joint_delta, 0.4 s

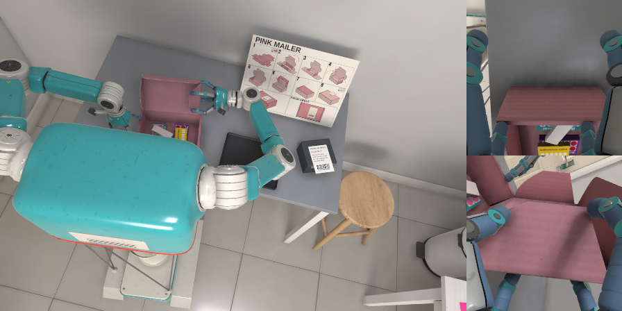R joints 34 39 -37 75 138 -68 -27, 467 -123 155, -8 99 -7, 91 10 39, 82, tips 0 -50 122, 59 0 121, 0 46 123, -46 0 123. L joints 66 41 -78 122 69 -85 -38, 325 120 85, 0 -1 -100, 66 76 -1, 126, tips 0 72 123, 73 0 123, 0 -72 123, -73 0 124. Torso joints 440. Base. Camera -271 -241 1256, 43 -5 -90, 11 -99 10

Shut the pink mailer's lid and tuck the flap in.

R487554522468540427472441t500518497i468500496m500480494r520500494 L500497498494503497498500i499500500m500501500r502500500
